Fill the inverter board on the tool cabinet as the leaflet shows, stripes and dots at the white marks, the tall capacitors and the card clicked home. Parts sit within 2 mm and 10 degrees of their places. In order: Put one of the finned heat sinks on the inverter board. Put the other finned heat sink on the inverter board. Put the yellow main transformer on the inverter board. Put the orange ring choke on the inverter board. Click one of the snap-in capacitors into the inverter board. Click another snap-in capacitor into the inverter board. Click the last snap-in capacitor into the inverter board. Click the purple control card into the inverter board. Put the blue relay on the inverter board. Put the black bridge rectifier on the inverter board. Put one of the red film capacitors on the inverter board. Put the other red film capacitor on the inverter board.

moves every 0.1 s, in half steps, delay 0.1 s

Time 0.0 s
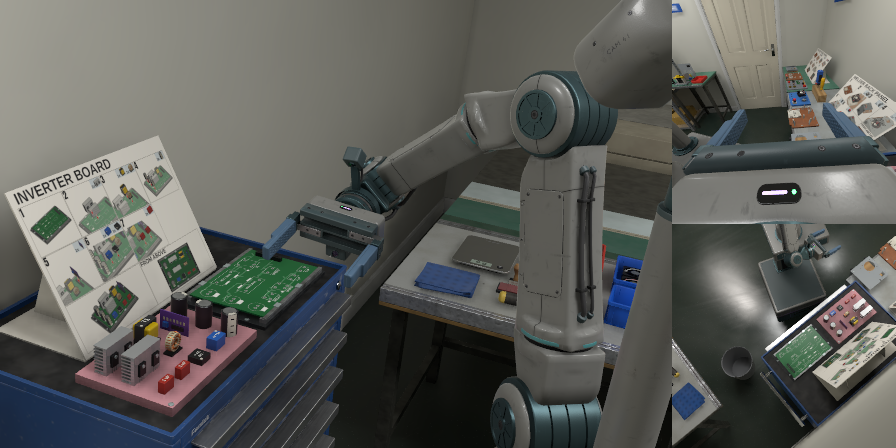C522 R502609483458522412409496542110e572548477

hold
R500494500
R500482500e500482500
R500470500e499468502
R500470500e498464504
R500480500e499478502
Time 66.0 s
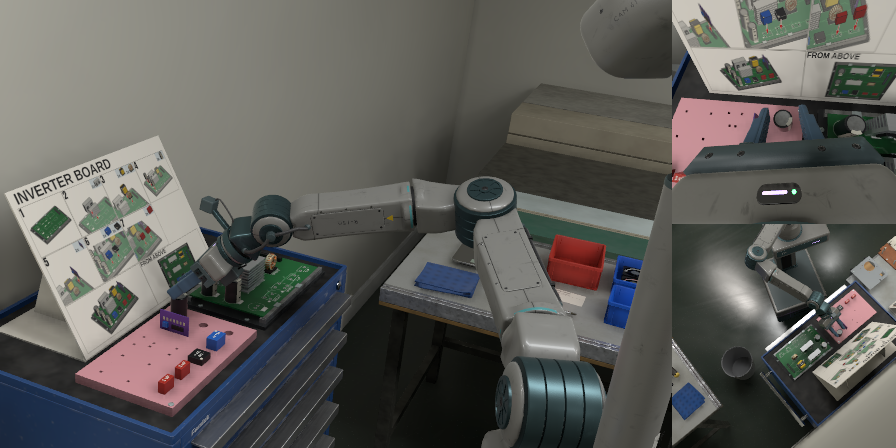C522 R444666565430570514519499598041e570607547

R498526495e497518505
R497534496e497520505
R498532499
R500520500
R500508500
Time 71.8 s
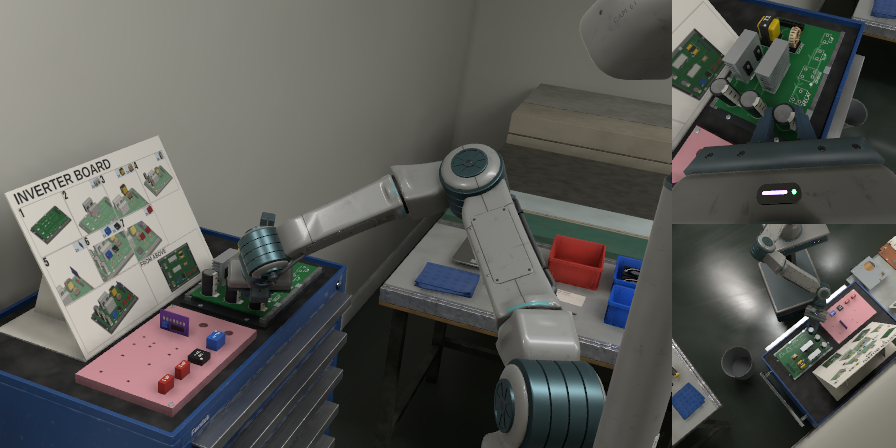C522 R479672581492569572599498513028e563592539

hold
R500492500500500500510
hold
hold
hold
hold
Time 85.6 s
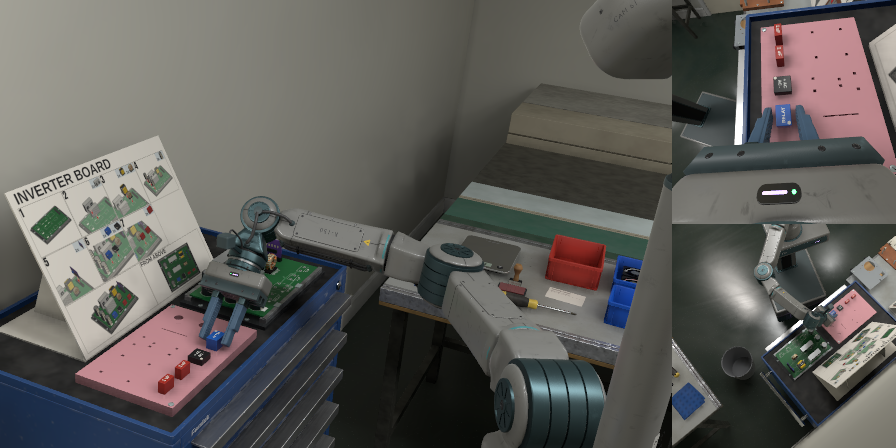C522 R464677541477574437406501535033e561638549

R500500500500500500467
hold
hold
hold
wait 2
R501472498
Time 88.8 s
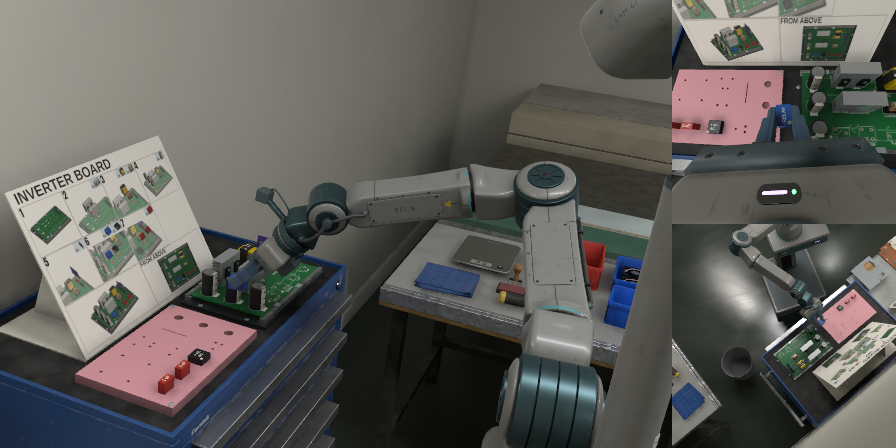C522 R470661568436574519528499596020e592598543

R509500522500538500500e476456481
R509500522500538500500e477466484
R509500522500538500500e477476488
R512500521500538500500e475484492
R512498521500538500500e474488494
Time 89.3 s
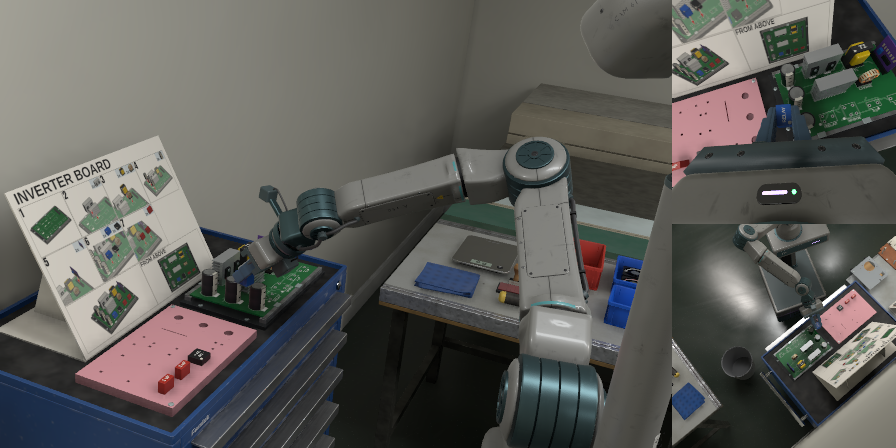C522 R472661574446574541560499580020e586587538

R512500521500538500500e471490495
R511500523500538500500e469494496
R512500521500538500500e468496497
R513500520500538500500e466496496
R513500520500538500500e463498497
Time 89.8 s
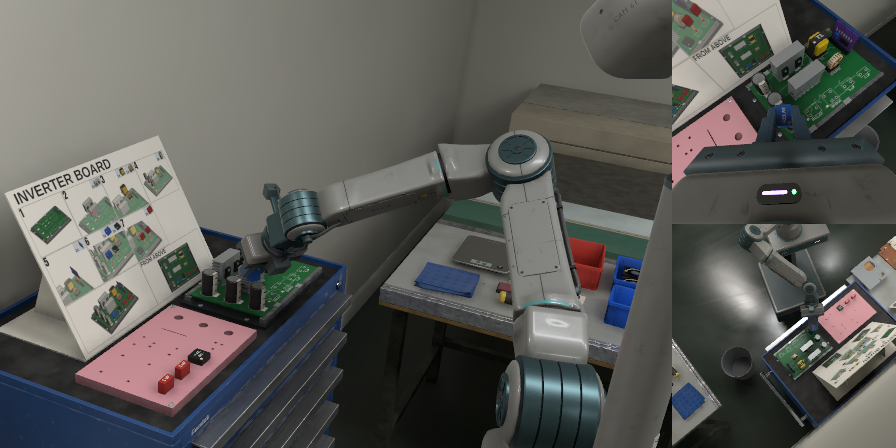C522 R475661580464574557584499555020e579585537

R513500520500538500500e463500497
R513500520501538498500e463502497
R513500520501538498500
R512500517500538500500
R513500518500538500500
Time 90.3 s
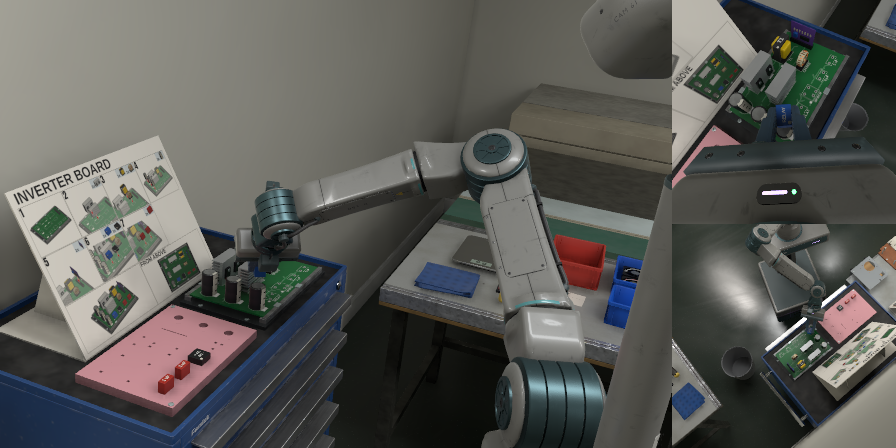C522 R479661585486574566598499522020e569585536

R513500518500538500500
R513502518500538500500
R512504517500536500500
R514508516501536498500
R513512515501536498500e462528505
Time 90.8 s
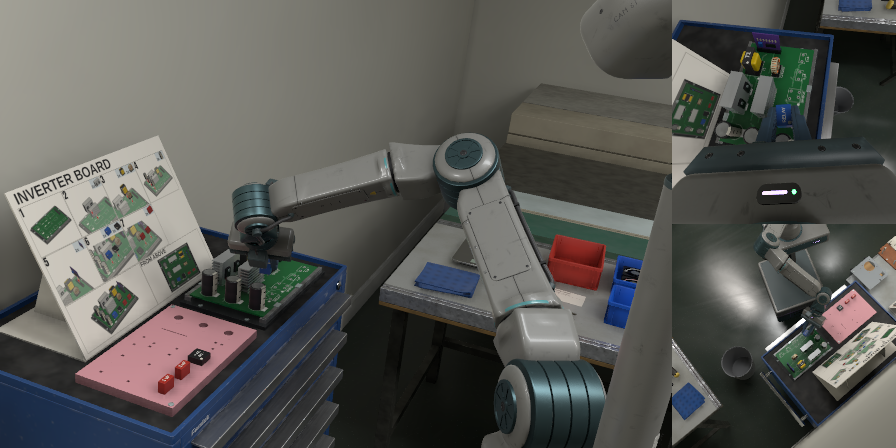C522 R482661590510573567599499487020e559588536

R511528514500534500500
R510542512500528500500
R505548507500516500500
R502546501
R500528500
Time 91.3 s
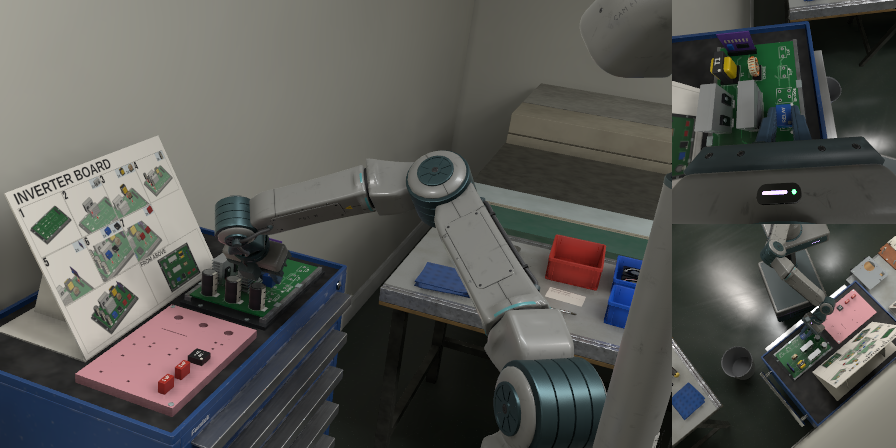C522 R484670593526573563593498464020e550596538

R500510500
hold
hold
R501502498
hold
R501506498
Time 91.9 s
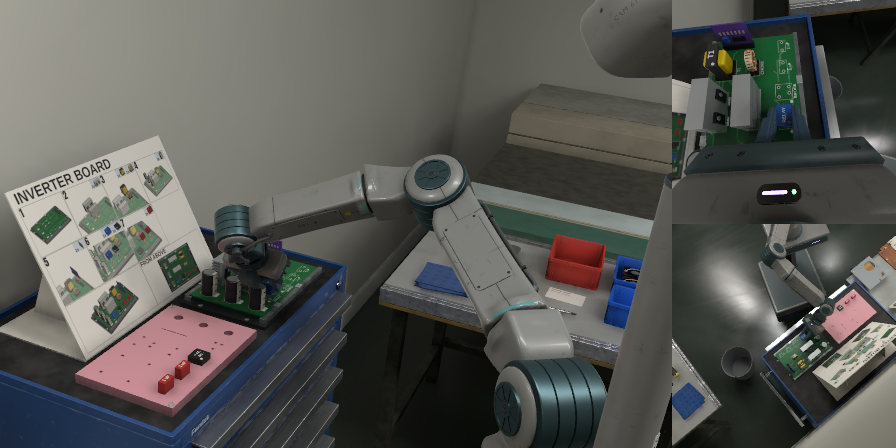C522 R484673593525573563593499464020e550598538

R501512498
R500514500
R500512500
R500508500
hold
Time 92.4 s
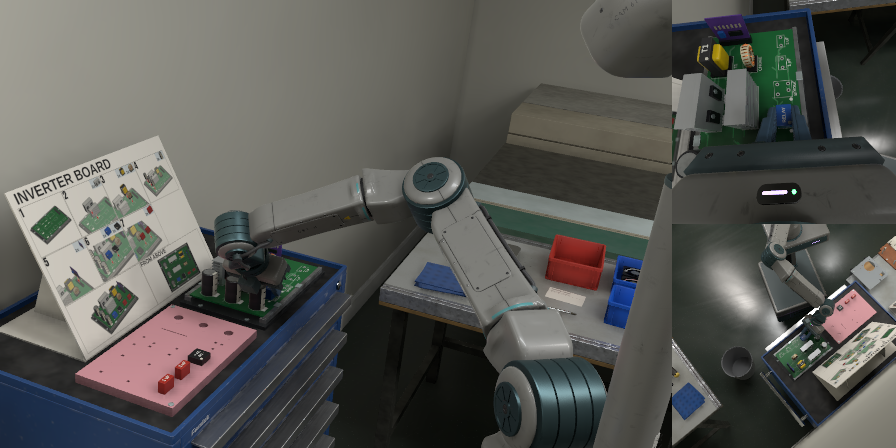C522 R485676593525573563593499464020e549599539

hold
R500502500500500500510
hold
R500502500
hold
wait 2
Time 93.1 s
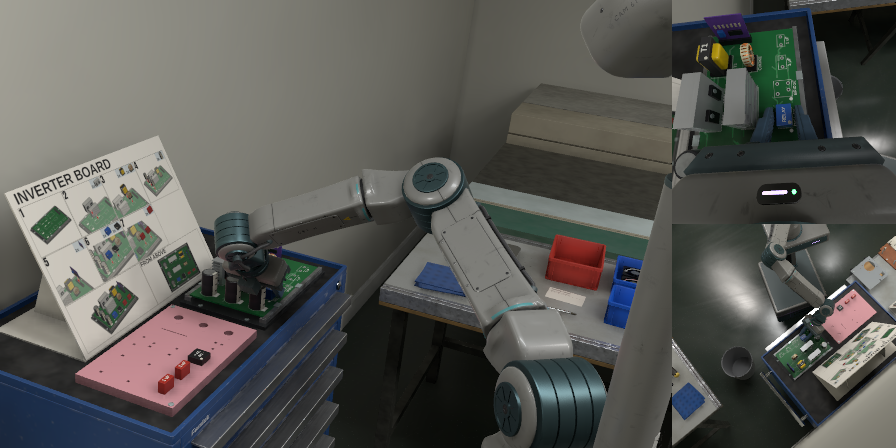C522 R485676593525573563593499464030e549599539

R499470497500498500500
R497442492500494500500
R491436478502482501500e526458488
R484450465502470501510e532460489
R479468456500464500500e531464491
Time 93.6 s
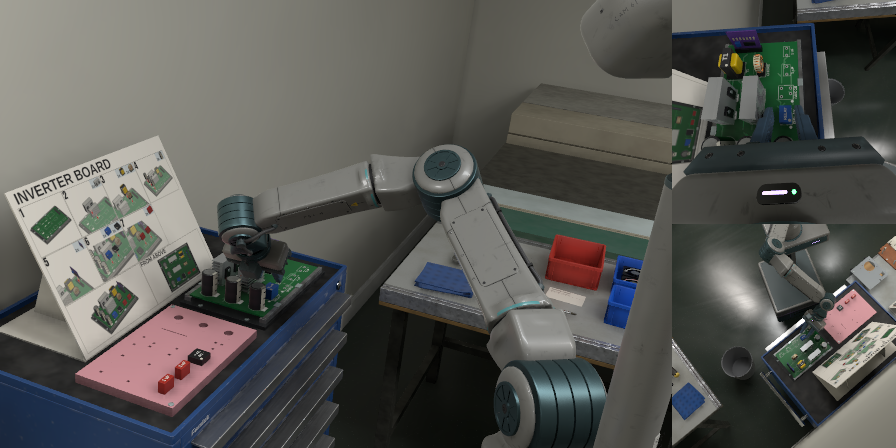C522 R483666589519573566596499473032e552593537

R478484454501464498500
R478496454501462498500
R478500451500462500500
R478498451500462500500
R478500451500462500500
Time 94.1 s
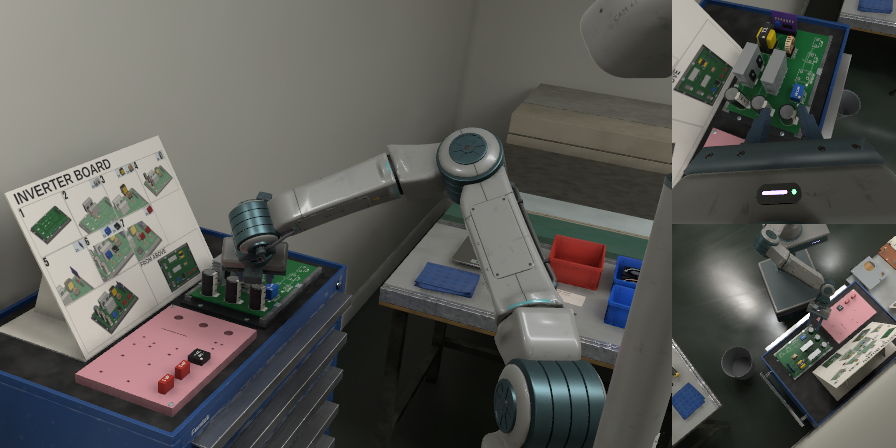C522 R477663577496572569600499508040e560585535

R478500451502464501500e525490499
R479500452502464501500
R478500451500462500500
R478500449500462500500
R477500448500462500500
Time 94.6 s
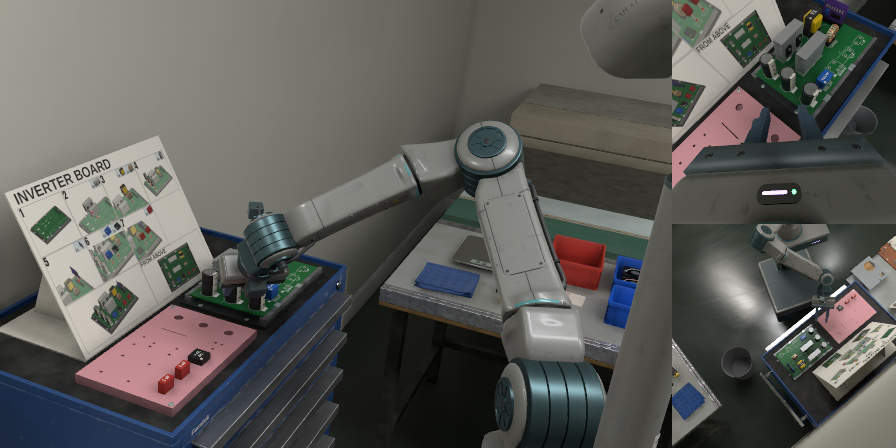C522 R471663563472572564591498542040e566582534

R478500449500462500500
R478500449499462502500e522502504
R479500447501462503500e521504506
R479500447502462501500e518502504
R479500447500462500500
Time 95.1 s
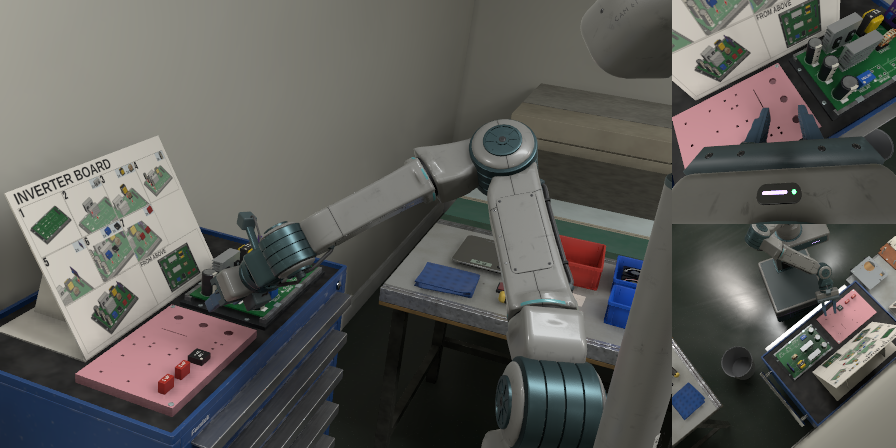C522 R465663549451571550571499571040e571580534

R479504447500462500500
R479508447499462502500
R481522448499464502500
R484536456500468500500
R490548471500478500500
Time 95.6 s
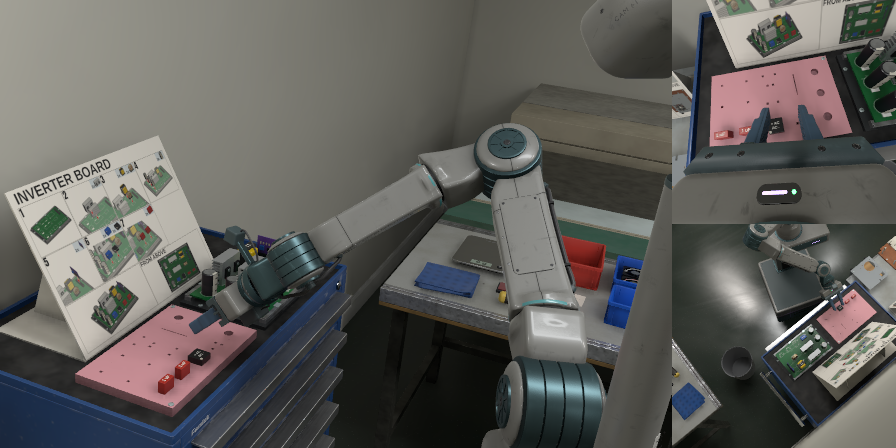C522 R460666535437571531543499590040e573582535

R495550484500490500500
R498532495e496536521
R500512500e502518510
hold
hold
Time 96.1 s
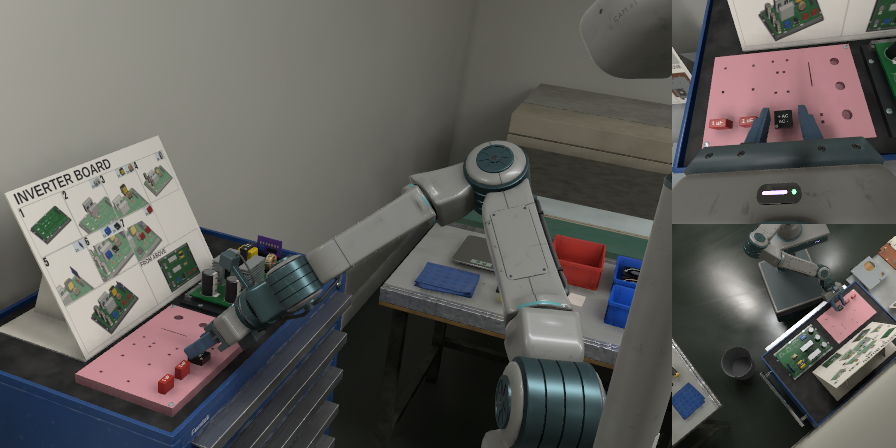C522 R459674532435571526536499593040e571591540

R499512497500498500500
R497524496
R498520499
R500508500
R501502498
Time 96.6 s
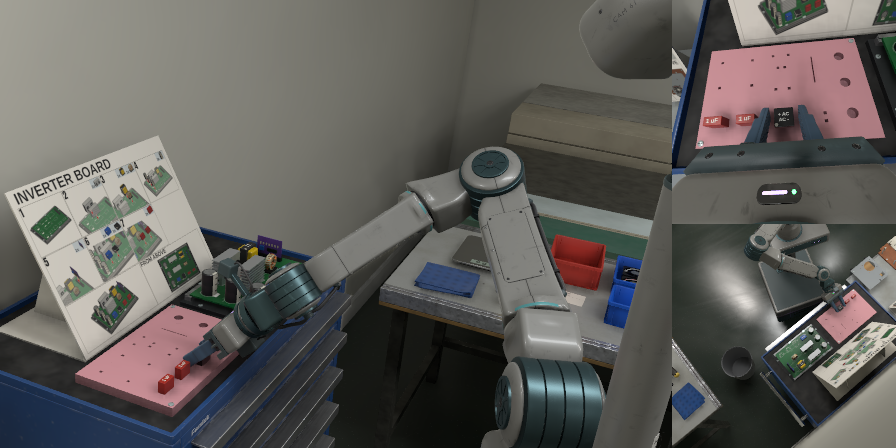C522 R459678531434571525535499594040e570593541

hold
hold
R500500500499500502460
hold
R500500500500500500500
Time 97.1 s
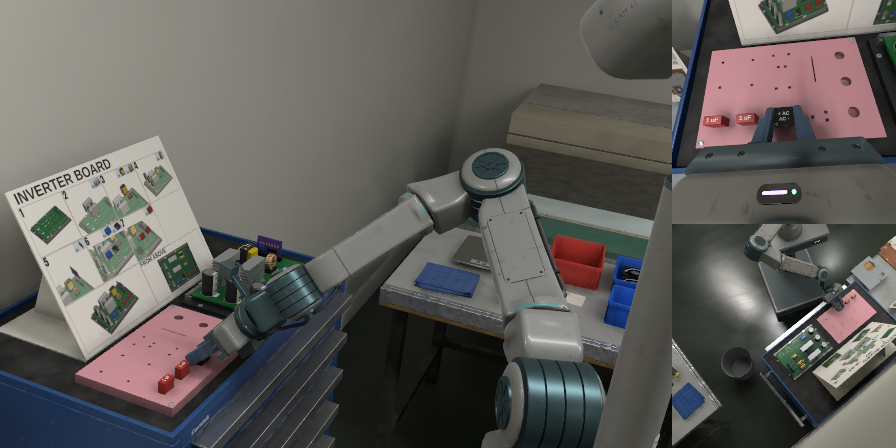C522 R459678531434571525535499594027e571594542

hold
hold
hold
R500472500
R501444503
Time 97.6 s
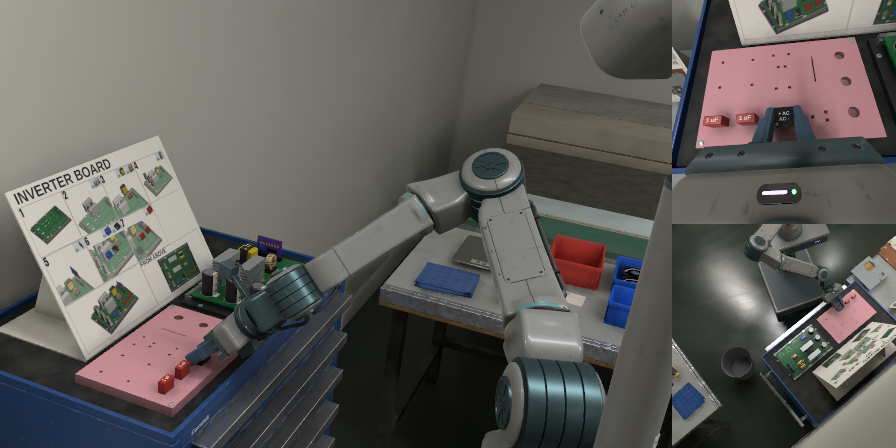C522 R459678531434571525535499594027e571594542

R508428515501500503500
R513430533502500505500
R522450563504500511500e557484493
R531472585506500514500e572518513
R536488598507500517500
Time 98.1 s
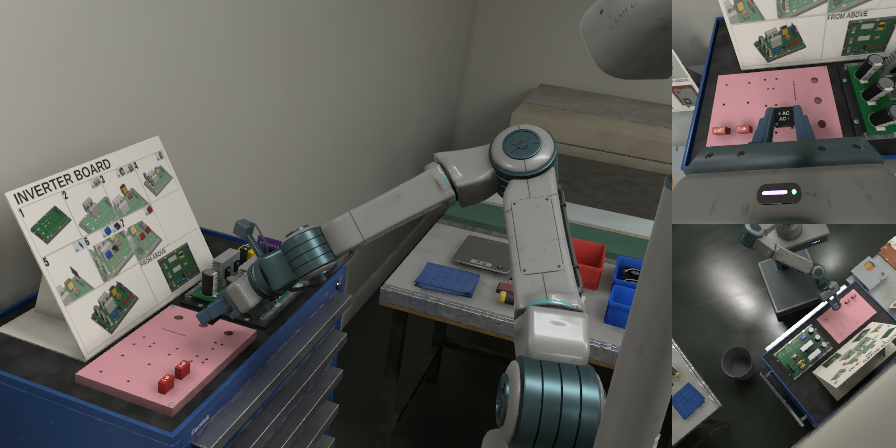C522 R462662541431567527536499593027e579582535

R537494601505500516500
R536498598504500511500
R537498597504500506500
R537500597502500501500
R538502595499500497500
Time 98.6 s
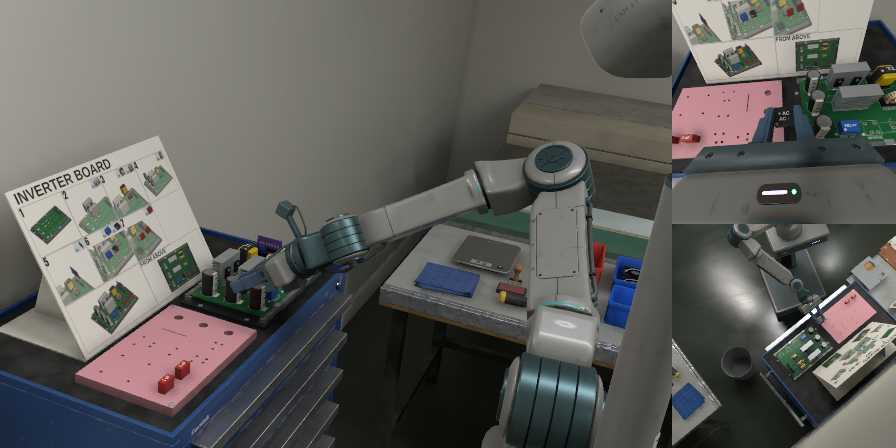C522 R472661567424558529535499594027e594588538

R535502591497500492500
R532502588496500489500e399416443
R534500588497502487500
R538508590495502484500
R535524578494502486500
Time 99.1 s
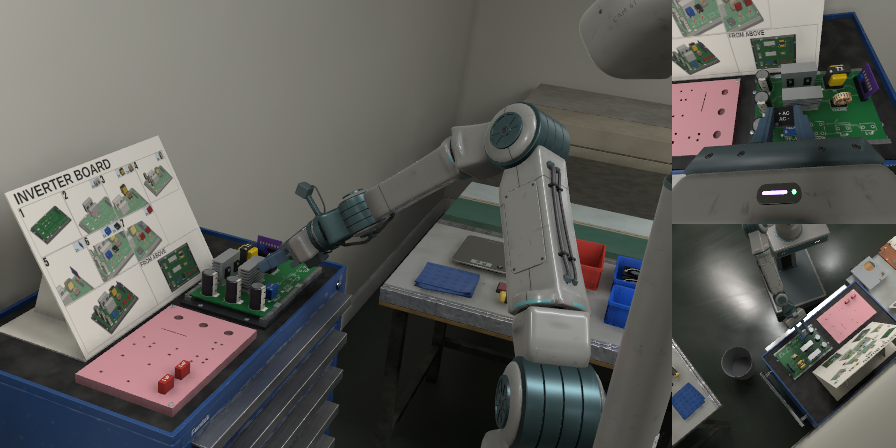C522 R482662592429565527536499593027e577571527

R524544555496500489500
R517556533499500493500
R510554516
R503534504
R500514500
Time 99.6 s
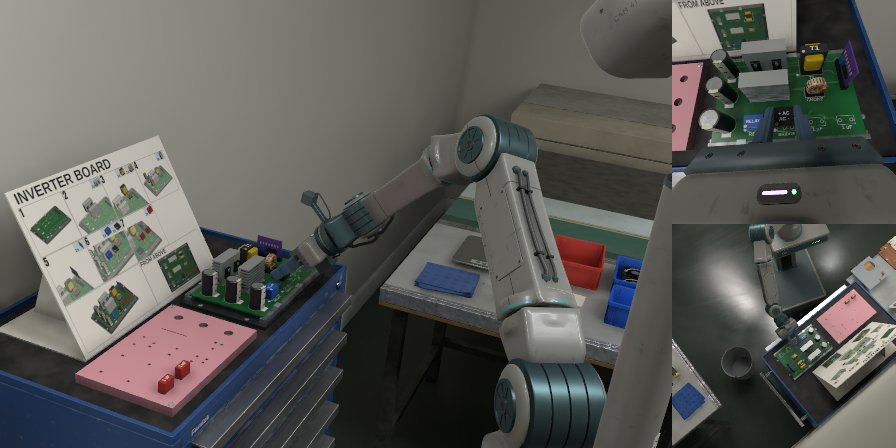C522 R487673603434571525535499594027e567577531

hold
hold
R502500501
R504502500500502500500
R504508500
R502512501
